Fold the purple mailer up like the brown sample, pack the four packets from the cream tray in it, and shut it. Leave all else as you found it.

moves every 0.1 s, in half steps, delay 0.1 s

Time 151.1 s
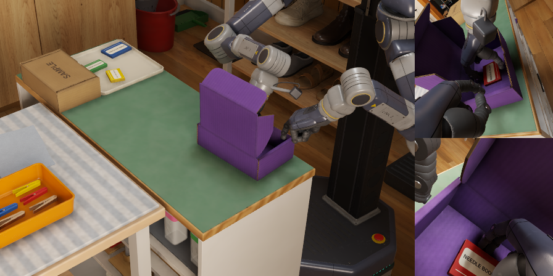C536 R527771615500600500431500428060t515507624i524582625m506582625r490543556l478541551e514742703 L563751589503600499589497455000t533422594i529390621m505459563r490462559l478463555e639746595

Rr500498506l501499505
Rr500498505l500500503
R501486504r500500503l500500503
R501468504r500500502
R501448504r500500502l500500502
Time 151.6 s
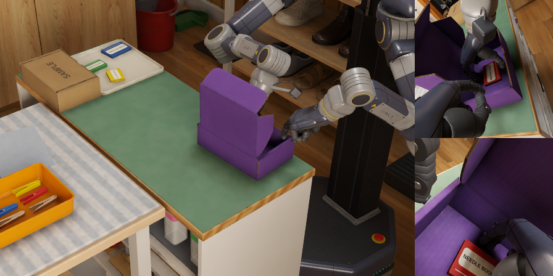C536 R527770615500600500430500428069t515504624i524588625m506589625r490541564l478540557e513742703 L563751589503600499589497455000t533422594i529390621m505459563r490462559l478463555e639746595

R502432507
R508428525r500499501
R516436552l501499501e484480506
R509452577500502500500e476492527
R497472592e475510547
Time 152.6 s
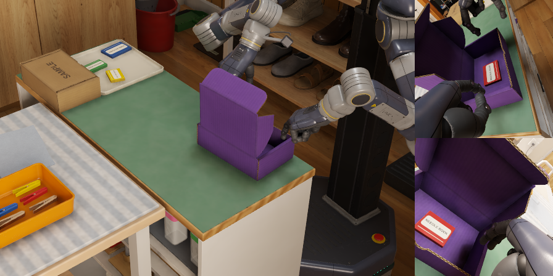C536 R520749644500600500430500429069t515505624i524588625m506589625r490540566l479539559e504741720 L563751590503600499589497455000t533422594i529390621m505459563r490462559l478463555e639746595

R430498571500518500500e494514569
R432500569502528501500e498510557
R435500568502534501500e501508550
R436500570500536500500i500501500e504508549
R436498570500536500500e504508547
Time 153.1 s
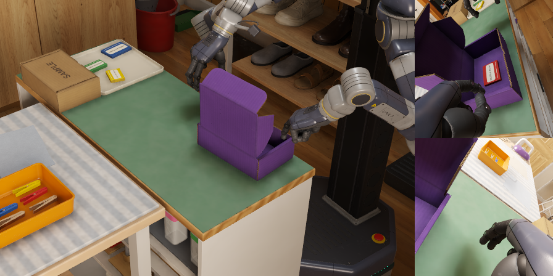C536 R500749663500600500418500443069t515505624i524588625m506589625r490540566l479539559e503744738 L563751590503600499589497455000t533422594i529390621m505459563r490462559l478463555e640746595

R439498569500534500500e505508543
R441500569500534500500e506504541
R441500569502536501500e504502538
R441500569502536501500e505500534
R443500570500534500500m500501500e507500535
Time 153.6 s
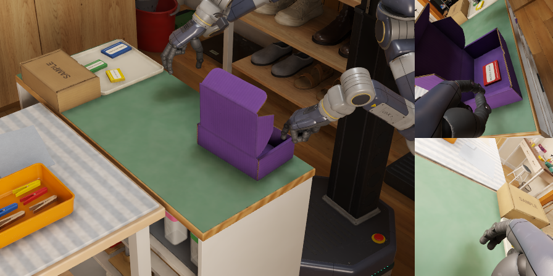C536 R483749682500600500403500474069t515505624i524589625m506589625r490540566l479539559e504746751 L563751590503600499589497455000t533422594i529390621m505459563r490462559l478463555e639746595

R443500570499534502500
R443498570501536502500
R443498570502536501500
R441500569500534500500e504492526
R440500571500534500500e501490527
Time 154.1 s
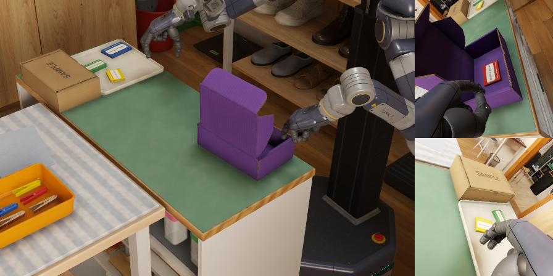C536 R466750701500600500400500508070t515504624i524589625m506590625r490540566l479539559e506747759 L563751590503600499589497455000t533422594i529390621m505459563r490462559l478463555e639746595

R440500571499536502500t500499500e501490521
R440500571499536502500e498490516
R438500573500534500500e496486515
R438502573502530501500e496486514
R438504573501528502500e497486512
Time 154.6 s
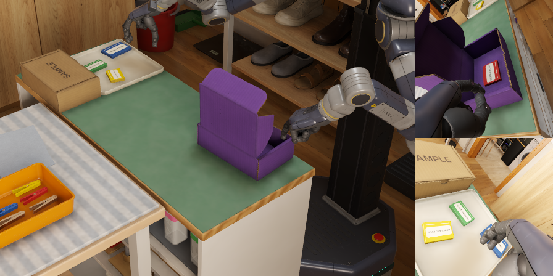C536 R449750721501600499409501541070t515504624i524589625m506590625r490540566l479539559e506744765 L563751590503600499589497455000t533422594i529390621m505459563r490462559l478463555e639746595

R437510575499530502500e495486511
R435514576500530500500e492484506
R433514576502528501500e489480503
R450510555501520502500e491484502
R479504526
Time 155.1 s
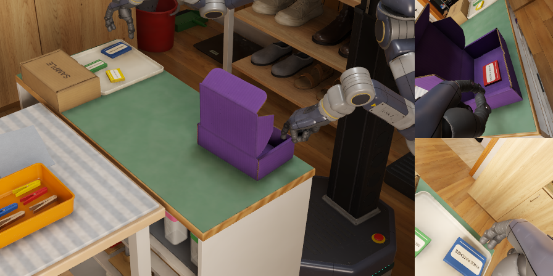C536 R430753742501600500424501564071t515504624i524589625m506590625r490540566l479539559e505739768 L563751590503600499589497455000t533422594i529390621m505459563r490462559l478463555e639746595

R499500504499502502500
R504498499
hold
hold
hold
R503500497 L502500499
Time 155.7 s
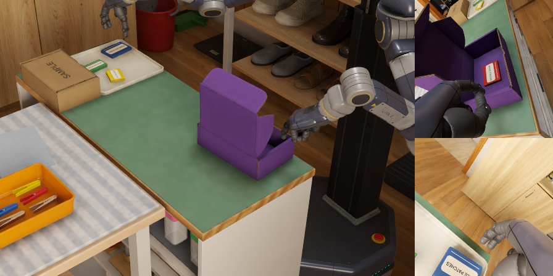C536 R427754745500600500426500568071t515504624i524589625m506590625r490540566l479539559e504738768 L563751590503600499589497455000t533422594i529390621m505459563r490462559l478463555e639746595

hold
R502498499
hold
hold
R502534501
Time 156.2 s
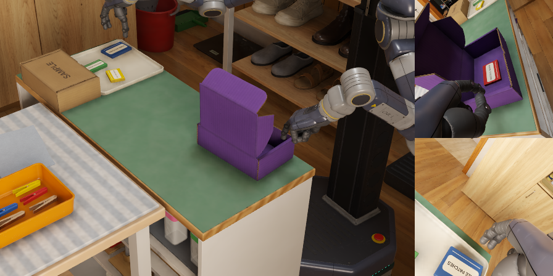C536 R427754745500600500426500568071t515504624i524589625m506590625r490540566l479539559e504738768 L563751589503600499589497455000t533422594i529390621m505459563r490462559l478463555e640746595

R502566501
R502570501
R502556501
R502540501
R502524501e506506502
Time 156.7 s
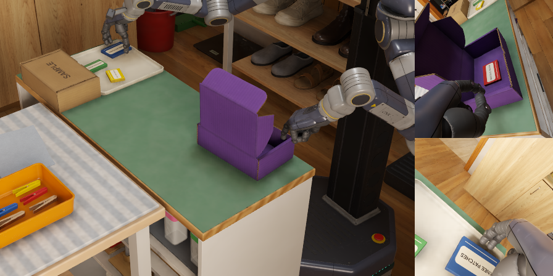C536 R427769745500600500426500568071t515504624i524589625m506590625r490540566l479539559e509746767 L563751590503600499589497455000t533422594i529390621m505459563r490462559l478463555e639746595

R502510501
hold
hold
Rt500505500i500495500m500496500
Rt500506500m500495500
Ri500495500
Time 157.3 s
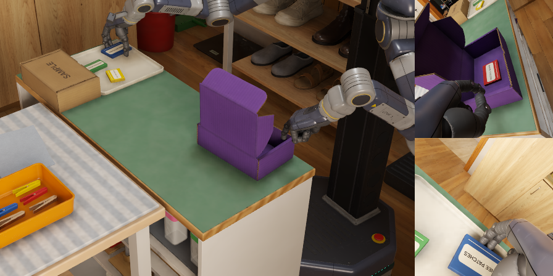C536 R427771745499600500426499568067t515506624i524587625m506589625r490540566l479539559e510746768 L563751589503600499589497455000t533422594i529390621m505459563r490462559l478463555e639746595

Rt500505500i500495500m500495500
Rt500505500i500495500m500495500
Rt500505500i500495500m500495500
Rt500505500i500495500m500495500
Rt501500500i499500500m500495500
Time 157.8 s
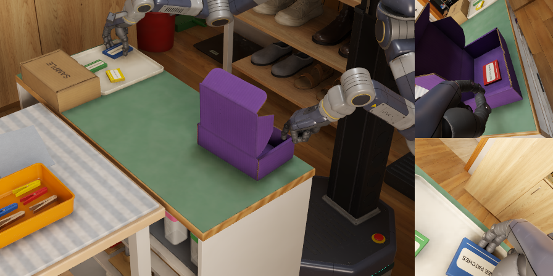C536 R427771744500600500426500567056t515510624i524581625m506582625r490540566l479539559e510746768 L563751589503600499589497455000t533422594i529390621m505459563r490462559l478463555e639746595

Rt500501500i499500500m500500501
R504504501t501506500i499498500m500499500
Rt500511500i500495500m500498500r500500497l500500497
Rt500514499i500494499m500496499l501500497
R501502502t500512499m500495499r500500497
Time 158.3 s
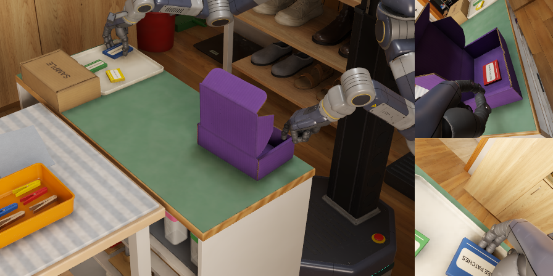C536 R427771744499600500426500567055t515511624i524580626m506581625r490540564l479539558e510746768 L563751589503600499589497455000t533422594i529390621m505459563r490462559l478463555e639746595

R501494502t500513499i500493499m500494499r500500497l501501498
R501482502r500500497l500500498
R502462501r500500497l500500498
R502448501r500500497l500500498
R502432501
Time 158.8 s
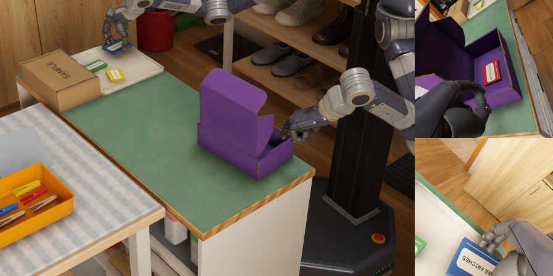C536 R427766745500600500426500568053t515512624i524579625m506581625r490540560l479540554e508745768 L563751590503600499589496455000t533422594i529390621m505459563r490462559l478463555e639746595

R502426501r500501498l500501498
R502450501
Re493486502
R502498501r499501499l500501499
hold
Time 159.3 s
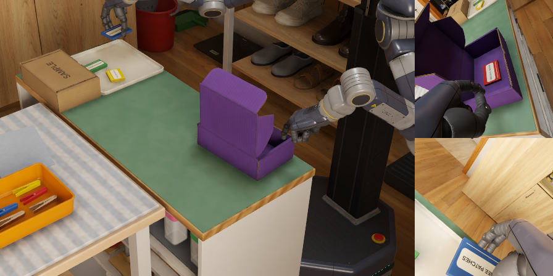C536 R427754745500600500426500568053t514512624i524579625m506581625r491540558l479541552e504738768 L563751589503600499589497455000t533422594i529390621m505459563r490462559l478463555e640746595

R505498497500496500500
R518490480499484502500t501512499r500501499
R533482459501472504500
R542482449500466506500
R545484446498464506500
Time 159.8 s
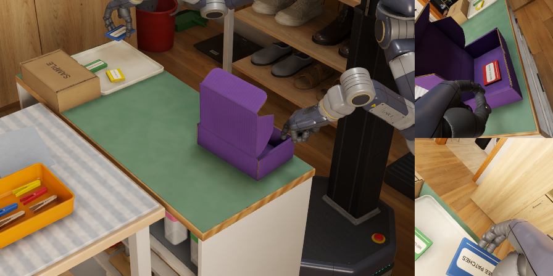C536 R432751738498600500417498556053t515512624i524579625m506580625r490542557l478542551e506740769 L563751590503600499589496455000t533422594i529390621m505459563r490462559l478463555e640746595

R546490444499464504500r500502499l500500499e511514505
R547494440501466504500e510512503
R548496436498466506500e509516496
R549496432498466506500e508516492
R552498429499466504500e505514489
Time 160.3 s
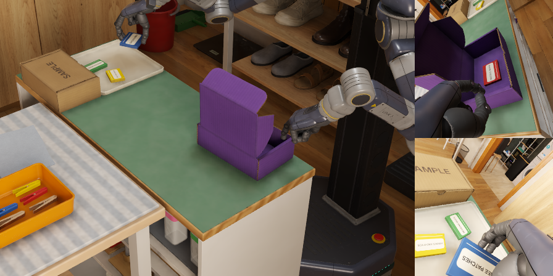C536 R444750721492600498403493525053t515512624i524579625m506580625r490544556l478542551e509745769 L563751589503600499589496455000t533422594i529390621m505459563r490462559l478463555e640746595

R553498425499464504500e502512486
R555498423499464504500e500510484
R555496423501466504500e497508481
R556498421501466504500e494506476
R558500420498464506500e495506478
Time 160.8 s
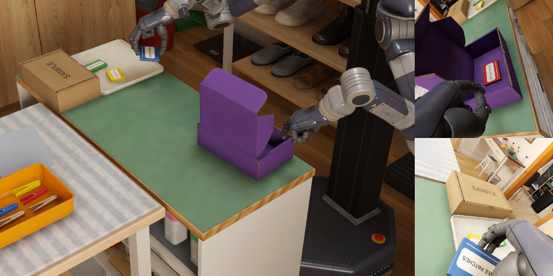C536 R459749700489599495401489491053t515512624i524579625m506580625r490544556l478542551e510748765 L563751589503600499589497455000t533422594i529390621m505459563r490462559l478463555e639746595

R558498420498464506500
R557498422499466504500
R559498422499466504500
R562498421498464506500e488496468
R563498423498464506500e488494468
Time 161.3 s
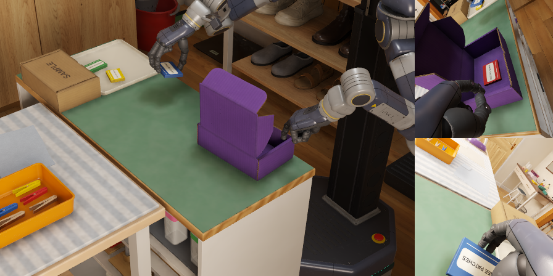C536 R475749677486599491410484459053t515512624i524579625m506580625r490544556l478542551e508749757 L563751589503600499589497455000t533422594i529390621m505459563r490462559l478463555e640746595

R565498426499466504500e489494464 L501498502
R566498430499466504500e491494463
R567500433498466506500e493496463
R575500443496476507500e496502460
R582500453494486509500e501504455
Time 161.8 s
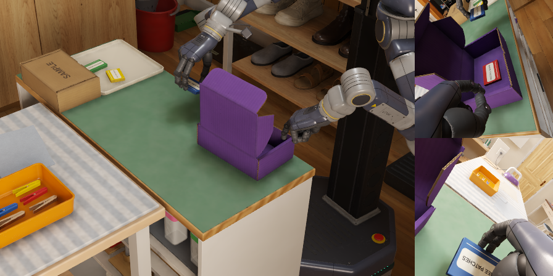C536 R493749656485598486429479433053t515512624i524579625m506580625r490544556l478542551e505747747 L563751589503600499589497455000t533422594i529390621m505459563r490462559l478463555e640746595

R588498457490494508500e505506448
R588498457490498506500e506502436
R582500447495500505500e505492417
R573500434499500502500e507482403
R567502424506500493500e515474394
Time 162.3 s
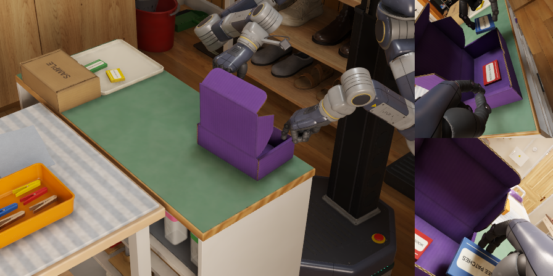C536 R516749642479596479434471431053t515512624i524579625m506580625r490544556l478542551e505747730 L563751589503600499589497455000t533422594i529390621m505459563r490462559l478463555e640746595

R560504421512500487500e523470394
R542512420519500482500e528470408
R522522423522500479500e528472425
R506538437518500480500e523484452
R493552457515500483500
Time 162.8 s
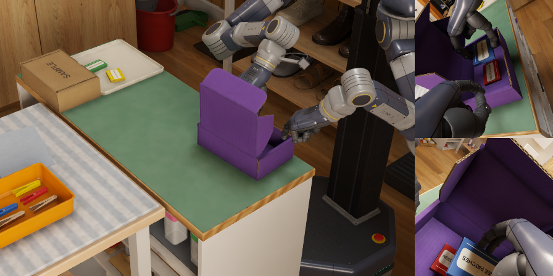C536 R529753620494600495430492429053t515512624i524579625m506580625r490544556l478542551e512739703 L563751589503600499589497455000t533422594i529390621m505459563r490462559l478463555e640746595

R491558477t502512499
R496556493
R498544501
R499526504500500500500t501509499i499495500m500496499
R499512502t500503500i500498500m500499500
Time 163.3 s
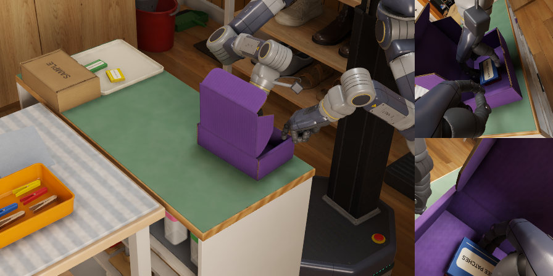C536 R528768615500600500430500428053t516512624i524579625m506580625r490544556l478542551e515743702 L563751589503600499589497455000t533422594i529390621m505459563r490462559l478463555e640746595

Rt500499500i500501500m500501500
Rt500498500i500502500m500502500
Rt500497500i500503500m500504500
Rt500496500i500504500m500504500
Rt500494500i500508500m500507500r500498504l500499503
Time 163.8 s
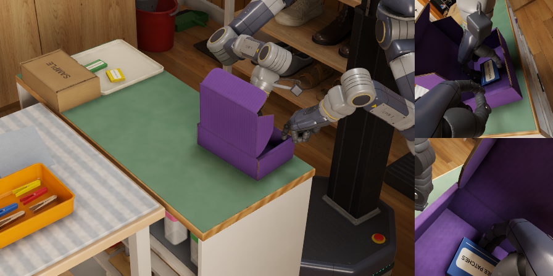C536 R527769615500600500430500428059t515509624i524582625m507584625r490544556l478542551e516744702 L563751589503600499589497455000t533422594i529390621m505459563r490462559l478463555e640746595

Rr500499503
Rr500498506l501498506
Rr500499503l501499503
R501494504
R501476504r500500502l500500502
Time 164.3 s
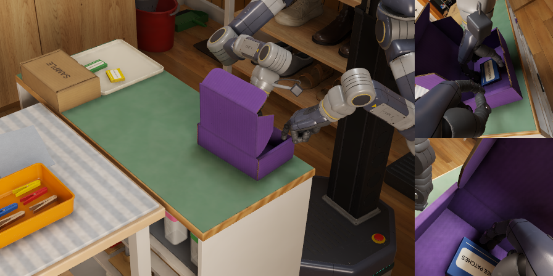C536 R527768615500600500430500428071t515503624i524590625m507589625r490541561l478539556e516744702 L563751589503600499589497455000t533422594i529390621m505459563r490462559l478463555e640746595

R501456504
R505438512r500500502e489470487
R508430527r500500502l500500502e484470492
R510440556e480486511
R509456583r500500502l501500501
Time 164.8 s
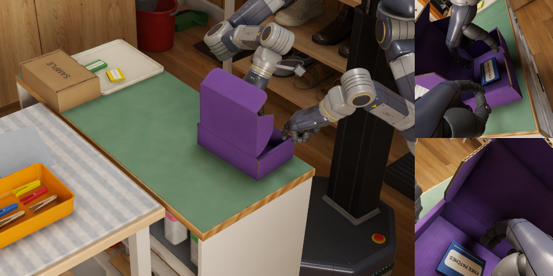C536 R529754619500600500430500428071t515503624i524590625m507590625r490541564l478539558e513738700 L563751589503600499589497455000t533422594i529390621m505459563r490462559l478463555e640746595

R491474597r500499501l501500501
R468488599r500499501
R446496589
R430500577e476520585
R422500571e480516586
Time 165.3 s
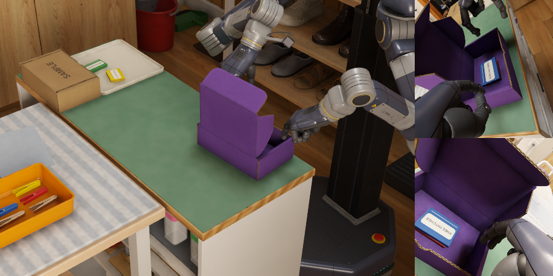C536 R519749646500600500430500428071t515503624i524590625m507590625r490540566l479539560e506744720 L563751589503600499589497455000t533422594i529390621m505459563r490462559l478463555e640746595

R420500570500504500500t500501500i499499500m500499500e489516584
R420500568500510500500e494514577
R419500566500512500500i500499500
R415500563500514500500t500505500i500497500m500498500l500500499
R414500560500514500500t500502500i500498500l500499500
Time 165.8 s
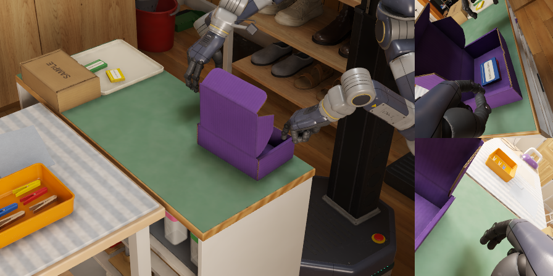C536 R498749662500600500425500434070t515504624i524589625m507589625r490540566l479539560e505747738 L563751589503600499589497455000t533422594i529390621m505459563r490462559l478463555e640746595

R415500558500514500500t500504500i500497500m500497500l500500499
R413500556502514501500t499501500i500499500m500499500l500500501e501496546
R411498555502514501500t499500500e497490543
R413498556499514502500t500501500i500499500m500499500e501492537
R413500556499512502500t500501500i500499500
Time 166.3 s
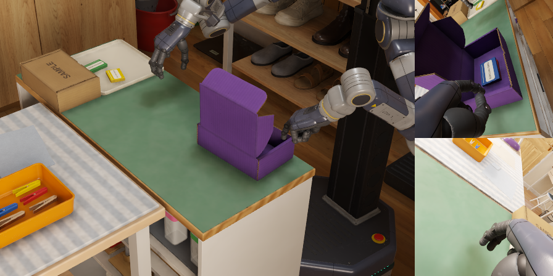C536 R473750678501600500417501444064t515507624i524586625m506586625r490540566l479539560e505748751 L563751589503600499589497455000t533422594i529390621m505459563r490462559l478463555e640746595

R413500556499512502500l500500499
R413500556500514500500
R415500556500514500500
R415506556499512502500e495484519
R417510557499510502500e495484519
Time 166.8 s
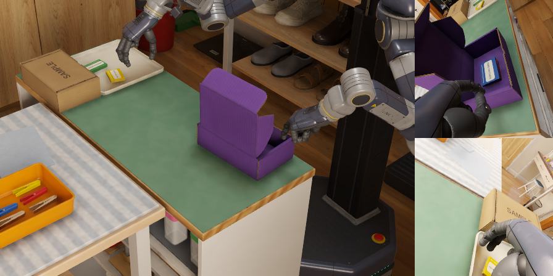C536 R449750693501600500411501455062t515508624i524585625m506585625r490540566l478539559e505745758 L563751589503600499589497455000t533422594i529390621m505459563r490462559l478463555e640746595

R416516559499510502500e495486513
R422518554499510502500e494488507
R454512534
hold
hold
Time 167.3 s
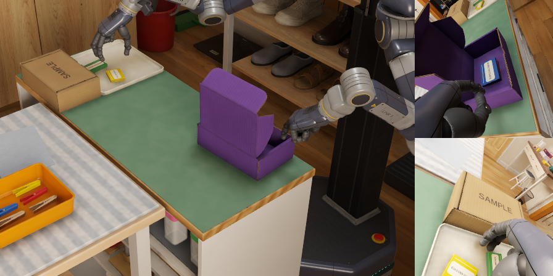C536 R430754705501600500408500461062t515508624i524585625m506585625r490540566l478539559e504742762 L563751590503600499589496455000t533422594i529390621m505459563r490462559l478463555e640746595

hold
hold
hold
R500532500500502500500
R500566500
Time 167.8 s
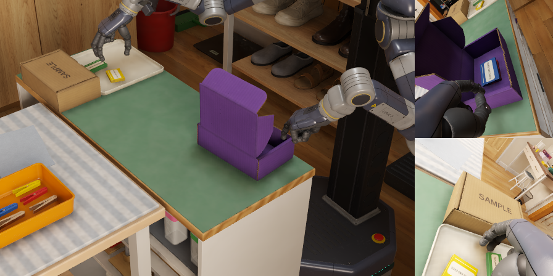C536 R430755705500600500408499462062t515508624i524585625m506585625r490540566l478539559e504742762 L563751590503600499589497455000t533422594i529390621m505459563r490462559l478463555e640746595

R502570501
R502556501
R502540501
R502526501
R502512501
